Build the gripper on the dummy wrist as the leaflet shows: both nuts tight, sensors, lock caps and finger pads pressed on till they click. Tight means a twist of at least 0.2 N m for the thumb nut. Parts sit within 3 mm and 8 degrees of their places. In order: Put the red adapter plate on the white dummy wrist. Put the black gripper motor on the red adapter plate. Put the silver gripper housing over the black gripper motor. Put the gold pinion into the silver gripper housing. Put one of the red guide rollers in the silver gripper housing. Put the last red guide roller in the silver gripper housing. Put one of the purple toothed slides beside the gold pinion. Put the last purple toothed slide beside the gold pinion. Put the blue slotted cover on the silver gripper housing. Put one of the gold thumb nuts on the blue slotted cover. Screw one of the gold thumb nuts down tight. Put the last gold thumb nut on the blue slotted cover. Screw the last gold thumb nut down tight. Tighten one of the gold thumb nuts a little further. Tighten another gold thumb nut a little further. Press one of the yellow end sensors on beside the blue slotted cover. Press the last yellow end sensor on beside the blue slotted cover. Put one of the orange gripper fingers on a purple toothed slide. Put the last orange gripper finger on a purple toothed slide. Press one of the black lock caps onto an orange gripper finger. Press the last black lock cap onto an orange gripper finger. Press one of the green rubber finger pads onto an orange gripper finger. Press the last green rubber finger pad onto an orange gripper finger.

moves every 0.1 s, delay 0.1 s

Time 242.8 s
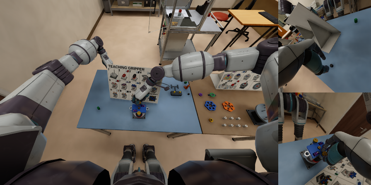C560 R504654320490599495414489451008t517547651i537577655m507573654e629554319 L432668405501600500427501568015t521467653i523417655m509446593e401585323 E500560

R504500500500508499500t515527488m501481490e506495496
R504500500500507499500e505495496
R504500499500507500500t516527489i493480493m500481491e506495496
R505501498500507500500
R506501498500507500500
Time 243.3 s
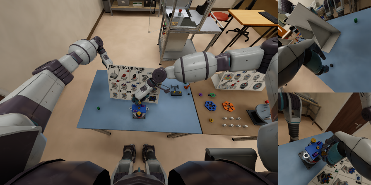C561 R504654320490599496408489461009t518547652i535580655m509572654e631552318 L432669405501600500427501568015t521467653i523417655m509446593e401585323 E500560

R506501498500508500500t516528488i495476491m498483491
R506501497500512499500
R506501496501516499500i495473490e509490494
R505501495501519499500i494476491m501492496e513497489
R504501495500519500500t515527488i494475491m501500501e513504487
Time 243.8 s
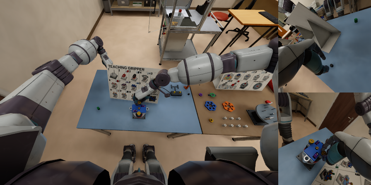C561 R505654320489599499402489485003t522548651i536582656m508560648e634550315 L432669405501600500427501568015t521467653i523417655m509446593e401585323 E500560

R503501495500512500500e509504491
hold
Ri494471489m500500501
hold
R502502496t508520491i495477492m500501501
R498501495499498500500t503507498i498492498
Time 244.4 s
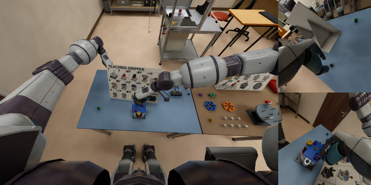C561 R505654320489599500401489491003t522548651i535583656m507561648e636550314 L432669405501600500427501568015t521467653i523417655m509446593e401585323 E500560

R494500495499496500500t500499500i500501500m500501500
R493498494
R495497494500497500500t501501499i500502500m500504501
R497496495500491500500t502502499i500502500
R498495496500484500500t502502499i500504500m501508503
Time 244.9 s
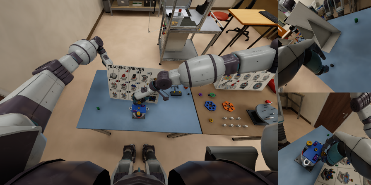C561 R503653319489599499402489483009t521542652i535584656m507559646e632548317 L432669405500600500427501568015t521467653i523417655m509446593e400585323 E500560

R498496497499481500500t502496500i500505500m501518506
R498498497499480500500t501493500i499502499m502523507
R499500498500479500500t501493500i499498499m502525507
R499501499500479500500i499496499m502523506e486511509
R499500502499479500500t499498501i499496500m500505502
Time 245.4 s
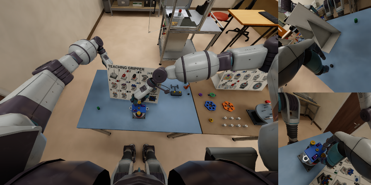C560 R503652319490599496414489451033t522534653i534586655m510588655e628553320 L432668405500600500427500568015t521467653i523417655m509446593e400585323 E500560

R498499502499479499500t499500501i499497500m500495500
R499500501500480499500m499491499
R499500500500480500500e480503513
R500501500500480500500
R499500501500480499500
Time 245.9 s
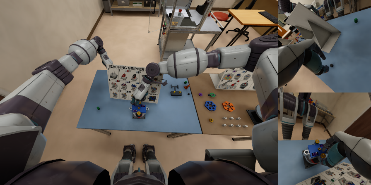C560 R502652319492599493437489423028t521534654i534583655m509582655e620556325 L432668406500600500427500568015t521467653i523417655m509446593e400585323 E500560

R499500501500480499500
R499500500500480499500e475500514
R499501500500480499500
R499500500500480499500
R499502500500480499500e474499513
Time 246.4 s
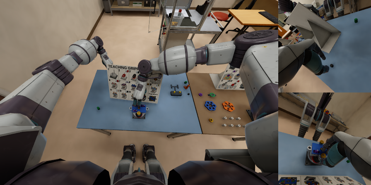C560 R502652319495599491468490406028t521534654i534583655m509582655e609556331 L432668406501600500427500568015t521467653i523417655m509446593e400585323 E500560

R499504500500481499500
R499505501500487499500
R500505500
R501503500
hold
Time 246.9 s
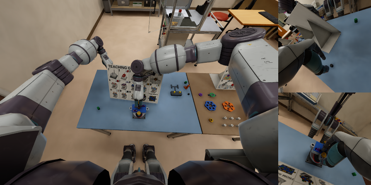C561 R502654319498599490486490402028t521534654i534583655m509582655e602557334 L432668405501600500427501568015t521467653i523417655m509446593e400585323 E500560

hold
R499501500
hold
hold
hold
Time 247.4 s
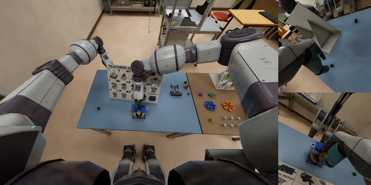C560 R502654319498600490485490402028t521534654i534583655m509582655e601557335 L432668406501600500427501568015t521467653i523417655m509446593e400585323 E500560

R500500500
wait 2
Rt500503500i500495500m500496500
Rt500505500i500494500m500495500
Rt500505500i500494500m500495500
Rt500505500i500494500m500495500
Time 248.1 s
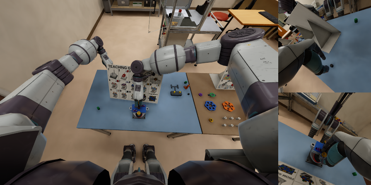C560 R502654319498600490485490402019t522538654i534578655m509577655e601557335 L432668406500600500427501568015t521467653i523417655m509446593e400585323 E500560

Rt500505500i500499500m500495500
Rt500500499m500495500
Rt501513496i499491497m500495497
Rt502524492i498485496m499490495
Rt503527491i498485495m499489494
hold
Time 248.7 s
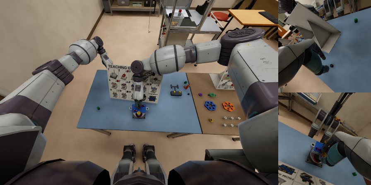C560 R502654319498600490485490402014t521540653i534575655m509574654e601557335 L432668405501600500427501568015t521467653i523417655m509446593e400585323 E500560

Ri497485495
hold
R501500501500504500500
R502500503500511500500e513499495
R503500505500517500500
R504501506500519501500t505528490i497483494m500487495
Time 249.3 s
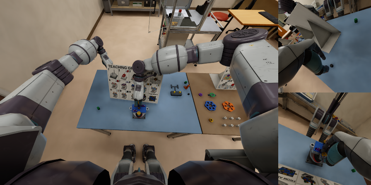C560 R503654320497599490469490405013t519543652i535576656m508576654e606557333 L432668405501600500427501568015t521467653i523417655m509446593e400585323 E500560

R504501506500519501500t506530488i496481492m500484493e524500487
R504501505500519500500t507532486i495479491m499481491e523497488
R504501504501520500500t508531487e523497487
R504501503501520500500t509530488m499479490e525498486
R503501504501520501500t511529488i496479492e524498486
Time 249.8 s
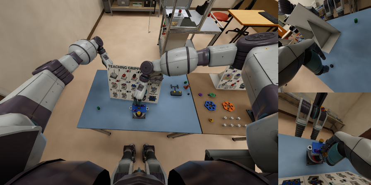C560 R503654320494599492441490420011t515545652i534575655m509579655e617557327 L432668406501600500427500568015t521467653i523417655m509446593e400585324 E500560

R503500504500520501500e522497487
R503501503500520500500t514529488m498477489
R504501503501520500500
R504500503501518500500
R503500503500513500500t516529488m498476489
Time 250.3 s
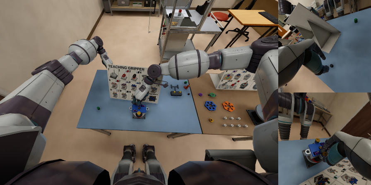C560 R504654320491599494420489440010t515546651i536573654m509579656e626555321 L432668406501600500427500568015t521467653i523417655m509446593e400585324 E500560

R502500503500509500500
R502501503501508500500
R502501503501508500500t512529488m498475488
R502501503500508500500e505494497
R502501503500507500500
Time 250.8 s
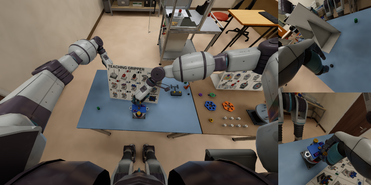C560 R504654319490599495413489451010t519545652i536573654m507579656e629554319 L432668406501600500427500568015t521467653i523417655m509446593e400585324 E500560

R502501503500507500500
R502501503500508500500
R502501503501508500500
R502501503501508500500t513528488i494481492m501475487
R502501503500508500500
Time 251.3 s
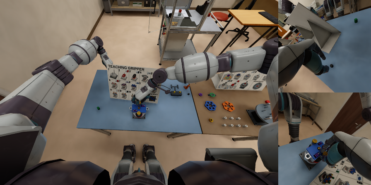C560 R504654319490599497408489462006t531549651i535571654m509580656e631552318 L432668406501600500427500568015t521467653i523417655m509446593e400585324 E500560

R502501504500510500500t503525489m500476489
R504501503500515499500
R504501502501519499500t498524490i495483493m497477489e510492493
R503501503501520500500e513501488
R503501504500516501500m499472486
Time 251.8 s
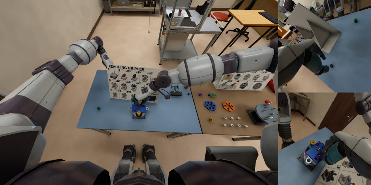C560 R505654318489599499401489487008t524548652i533570654m507582656e634550316 L432668406501600500427501568015t521467653i523417655m509446593e400585324 E500560

R503501505500509501500i497486494m500470485e507502494
R502501506500504500500m499472487e503500498
Rm494473488e502499499
Ri498489496m491471486
R503501507m495468484
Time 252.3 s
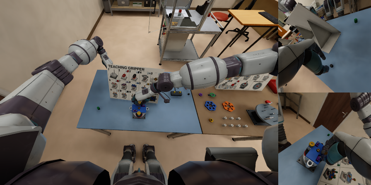C560 R504654318489599500401489490007t523547652i533569653m506582656e636550314 L432668406501600500427500568015t521467653i523417655m509446593e400585324 E500560

R500501507500500500500t503513496i499494498m501483494
R495500506500497500500t499499500i499499499m508501500
R493500505500496500500i499499499m510508503
R494500504t497500500i499499499m505505501
R496498505t498501499i499501499
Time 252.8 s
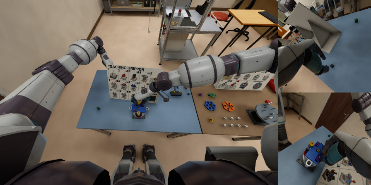C560 R503654318489599499402489486014t525542653i534569653m511584657e633549317 L432668405500600500427500568015t521467653i523417655m509446593e400585324 E500560

R497496505i499502500m502503500
R498489505t498499498i500506500m501505499
R498479503t496495499i500510501m499503499e502485500
R499477502t495494500i499511501m498500499
Rt497494501i500506501m498497499
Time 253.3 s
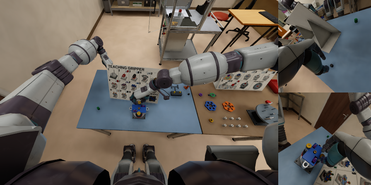C561 R503647319489599500402489487029t521535652i533582654m510587656e634544316 L432668405501600500427501568015t521467653i523417655m509446593e400585323 E500560

Rt500497501m499495499
R500500500m499496499
hold
hold
R500499496500492499500
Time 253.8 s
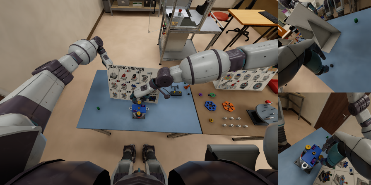C561 R502646319489599499402489486029t521533653i534582654m509583654e634544316 L432668405500600500427501568015t521467653i523417655m509446593e400585323 E500560

R499498493500484498500
R498496492500480498500
R498496492500480499500
R499496493500480499500
R499497492500480498500
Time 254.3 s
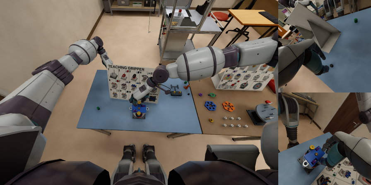C561 R502645315492600497410492456028t522533653i534582654m509583654e629546320 L432668405500600500427501568015t521467653i523417655m509446593e400585323 E500560

R499496492500480498500
R498496492500480498500e482500512
R498497492501480498500e481498513
R498497492501480498500e480498514
R499498491501481498500e481500513
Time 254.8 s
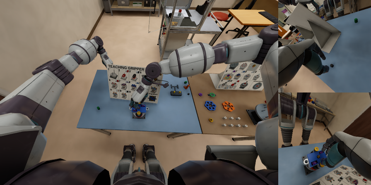C560 R502644311496600497431495427028t522533653i534582654m509583654e621547326 L432668406501600500427501568015t521467653i523417655m509446593e401585324 E500560

R499497491501481498500e480499513
R499496492501480499500e479497513
R499498491501480499500e478497513
R499499491501480499500
R499498491502480498500
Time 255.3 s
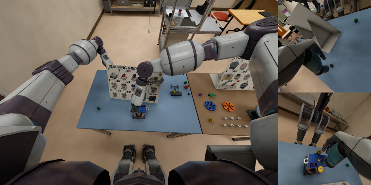C560 R501642305499600499464498407028t522533653i534582654m509582654e611546332 L432668405500600500427501568015t521467653i523417655m509446593e400585323 E500560

R499498491502480498500
R499498491502481499500e476495511
R499499491501481499500e476495511
R499500491501480499500e475496510
R499503491501480499500e475499510
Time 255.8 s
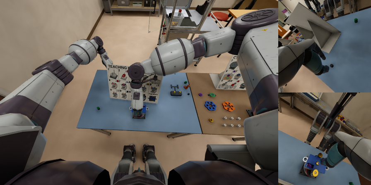C560 R501642301500600502499502400028t522533653i534582654m509583654e599544337 L432669406501600500427501568015t521467653i523417655m509446593e400585324 E500560

R499504493502480500500e476499509
R500507494502481500500e476500509
R500508497502481500500
R500508499502480500500
R500508500502481500500
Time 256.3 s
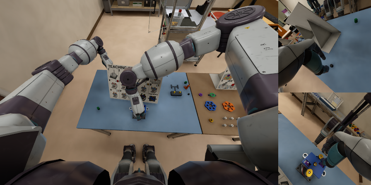C560 R501645299498600505530505405028t522533653i534582654m509583654e588544341 L432668405500600500427501568015t521467653i523417655m509446593e400585323 E500560

R500505499501488500500
hold
R500500500
hold
hold
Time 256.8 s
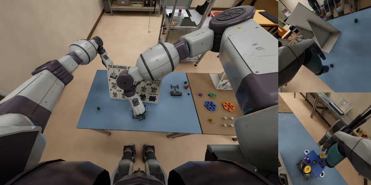C560 R501646299498600505540506408028t522533653i534582654m509583654e584545342 L432668405500600500427500568015t521467653i523417655m509446593e400585323 E500560

hold
R500509499
R500517499e495508500
R500519499500501500500
R499513501501501500500
R500508500
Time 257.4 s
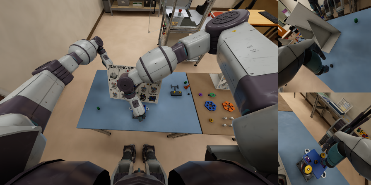C560 R501652299498600505539506408028t522533653i534582654m509582654e583548342 L432668405501600500427500568015t521467653i523417655m509446593e400585323 E500560

hold
hold
hold
hold
hold
hold
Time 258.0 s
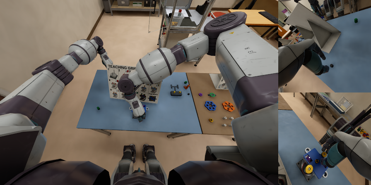C560 R501654299498600506539506408028t522533653i534582654m509582654e583549342 L432668405500600500427501568015t521467653i523417655m509446593e400585323 E500560

hold
R501499500
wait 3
R500501500t500501500i500499500m500498500
R500502500499500499500t500504500i500496500m500495500
Rt500504500i500496500
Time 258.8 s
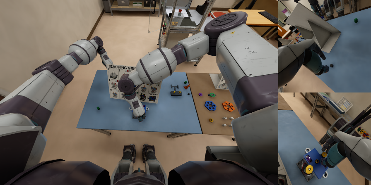C560 R501654299498600505539506408026t522535653i534581654m509580654e583549342 L432668405500600500427501568015t521467653i523417655m509446593e400585323 E500560

Rt500504500i500496500m500495500
Rt500504500i500495500m500495500
R500500500500501500500t500504500i500495500m500499500
R499500501500507500500t500501500i500501500
R499500503500514500500t501512496i499495498m500493497
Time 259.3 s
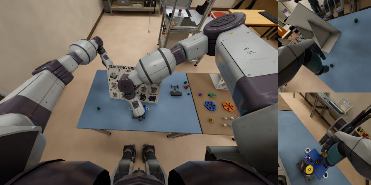C560 R501654299499600505538505408017t522539653i534577655m509577655e584550342 L432668405500600500427500568015t521467653i523417655m509446593e400585323 E500560

R499500504500518500500t502522493i498489496m499488495e519502495
R499500504500519501500t503524491i497485495m499485494e520500494
R500500503500520501500t504526490i497484494m499483492
R500500503501520500500t505528489i497482494m499482492
R500500502501519500500t506529488i497481493m499481491
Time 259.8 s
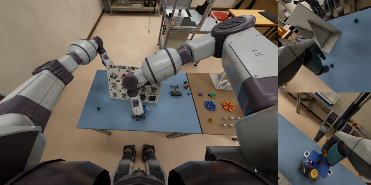C560 R501654300501600505507505400013t519543652i534577654m509577655e593551339 L432668406501600500427500568015t521467653i523417655m509446593e400585324 E500560

R500499502501519501500
R500499502500520501500t508529488i496483494m498481491e522499492
R501499502500520500500
R501499502501520500500
R500499502501520501500
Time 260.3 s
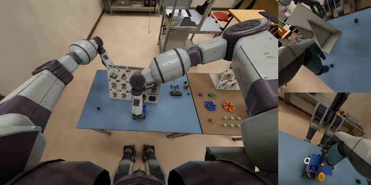C560 R502654299503600505470505405011t518544652i535575654m508577654e604551335 L432668405500600500427500568015t521467653i523417655m509446593e400585323 E500560

R501500502501519501500t510528488
R501499502501519500500e518497491
R501499501501520500500
R501500501500520500500t511528488i495483493e518495491
R501500501500520501500
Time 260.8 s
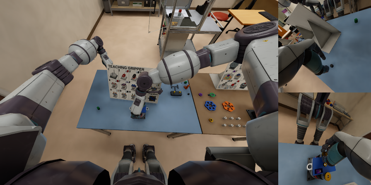C560 R502654300504600503440505420011t518544652i535575654m508577654e613551330 L432668406501600500427501568015t521467653i523417655m509446593e400585324 E500560

R501499501501520501500
R501499501501520500500
R501499501501519500500
R501499501501513500500t512529488
hold
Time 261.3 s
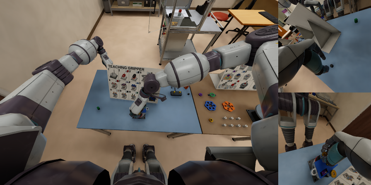C560 R502654299505600502420505441012t518544652i534575654m508577654e620551326 L432668406501600500427500568015t521467653i523417655m509446593e400585323 E500560

hold
hold
R499500500500498500500t506515495i498491497m500490496e496497503
R497500498500497500500t499500500i500499500m500499500
R497498498i500501500m500501500
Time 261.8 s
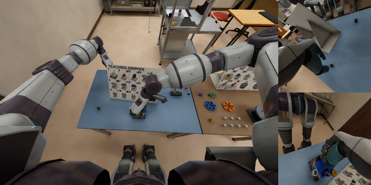C560 R502654299505600503420505440014t519541652i534575654m508576654e619550327 L432668406500600500427500568015t521467653i523417655m509446593e400585323 E500560

R498496499500498500500t500501500
R499495499500492500500t501502499i500502500m500502500
R499494499500486500500t501501499m500502500
R499496500500482500500t501497499i500505500m500505500
R499499501500481500500t501495500m501504500e484498510
